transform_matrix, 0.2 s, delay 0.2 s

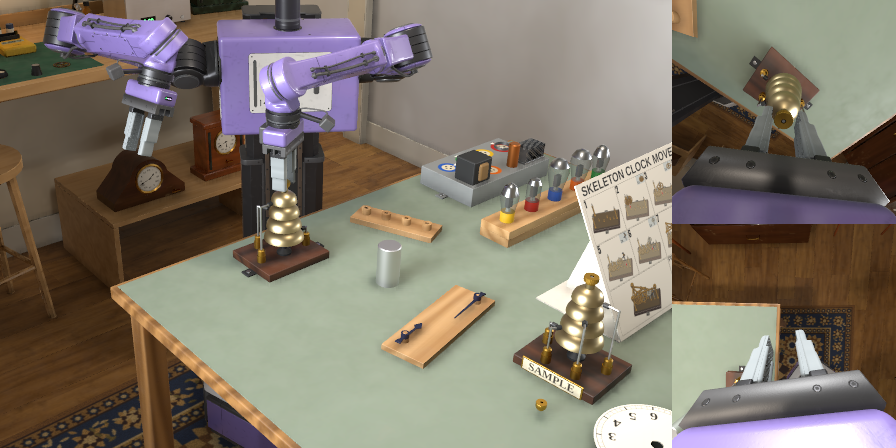R 495 -338 259, 29 -29 -91, -72 -70 0, 34. L 521 -55 186, 0 0 -100, 87 -48 0, 33. Base. Camera 2053 -203 917, -87 15 -47, 15 99 3
right matrix: 0.636 -0.717 0.286 0.495 -0.656 -0.697 -0.290 -0.338 0.407 -0.004 -0.913 0.259; gripper: 0.034
left matrix: 0.484 0.875 0.003 0.521 0.875 -0.484 0.002 -0.055 0.004 0.002 -1.000 0.186; gripper: 0.033
base: 0.000 0.000 0.000

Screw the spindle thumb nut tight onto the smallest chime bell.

right matrix: 0.636 -0.717 0.287 0.495 -0.656 -0.697 -0.290 -0.338 0.407 -0.004 -0.913 0.259
left matrix: 0.331 0.944 0.003 0.521 0.944 -0.331 0.003 -0.055 0.004 0.002 -1.000 0.186
